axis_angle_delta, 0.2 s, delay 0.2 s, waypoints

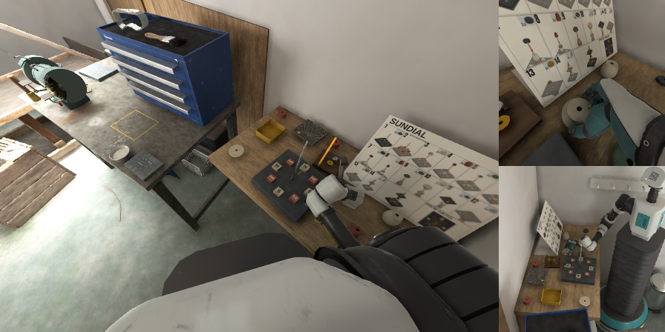R 272 -487 27, 41 -28 -86, -56 -83 0, 44, tips 15 6 125, 15 87 125, 6 43 74, -10 41 66, -22 39 60. Base. Camera 60 -22 679, 55 -14 -82, -25 -97 0

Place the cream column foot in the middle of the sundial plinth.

position: 0.0 0.0 0.0; rotation: 0.54 0.25 0.80 0.8; gripper: 3.8; thumb: 0.0 0.4 0.0; index: 0.0 -0.6 0.0; middle: 0.0 0.0 0.0; ring: 0.0 0.0 0.0; little: 0.0 0.0 0.0
base: 0.0 0.0 0.0
